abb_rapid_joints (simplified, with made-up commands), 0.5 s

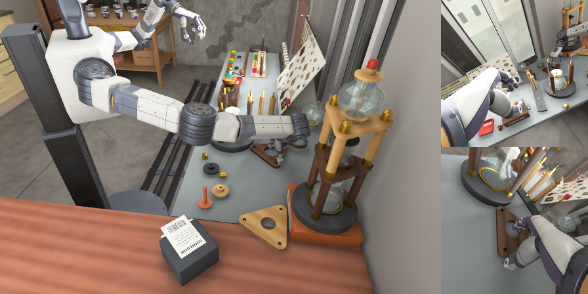R joints 78 47 -90 44 129 -73 -87, 636 -395 46, 0 1 -100, 28 96 1, 77, tips 15 1 125, 24 92 126, 6 92 126, -10 40 66, -21 39 60. L joints 67 50 -31 119 84 -79 31, 497 140 356, 8 -37 -93, -81 51 -27, 39, tips 15 -20 124, 24 -74 126, 6 -74 125, -10 -40 66, -22 -39 59. Torso joints 635. Base. Camera 131 -1068 710, 30 73 -61, 93 -38 0
T_ROB_R: MoveAbsJ [78.2,47.4,-89.9,44.0,128.8,-73.0,-86.9], v10, fine, tool0;
T_ROB_R: g_MoveTo 76.6;
T_ROB_R: Set_thumb [15.1,0.6,124.6];
T_ROB_R: Set_index [24.2,92.0,125.8];
T_ROB_R: Set_middle [6.3,92.3,125.6];
T_ROB_R: Set_ring [-9.9,40.2,65.8];
T_ROB_R: Set_little [-21.0,38.7,59.7];
T_ROB_L: MoveAbsJ [67.4,49.8,-30.9,118.7,83.6,-79.4,30.8], v10, fine, tool0;
T_ROB_L: g_MoveTo 39.2;
T_ROB_L: Set_thumb [14.5,-19.8,124.4];
T_ROB_L: Set_index [23.6,-73.9,125.6];
T_ROB_L: Set_middle [6.5,-73.9,125.2];
T_ROB_L: Set_ring [-9.8,-40.2,66.0];
T_ROB_L: Set_little [-21.6,-39.3,59.5];
Set_torso [635.1];
Set_base [0.0,0.0,0.0];

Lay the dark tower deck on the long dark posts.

T_ROB_R: MoveAbsJ [77.3,46.3,-91.2,42.0,130.2,-72.2,-88.6], v20, fine, tool0;
T_ROB_R: Set_thumb [15.2,0.7,124.7];
T_ROB_R: Set_index [24.0,91.8,125.5];
T_ROB_R: Set_middle [6.3,92.5,125.6];
T_ROB_R: Set_ring [-10.0,40.2,65.9];
T_ROB_R: Set_little [-20.7,38.7,59.8];
T_ROB_L: MoveAbsJ [67.3,49.8,-30.9,118.7,83.6,-79.4,30.8], v10, fine, tool0;
T_ROB_L: Set_thumb [14.6,-19.5,124.4];
T_ROB_L: Set_index [23.5,-74.1,125.8];
T_ROB_L: Set_middle [6.4,-74.4,125.5];
T_ROB_L: Set_ring [-9.9,-40.3,65.6];
T_ROB_L: Set_little [-21.4,-39.3,59.5];
Set_base [0.0,0.1,0.0];
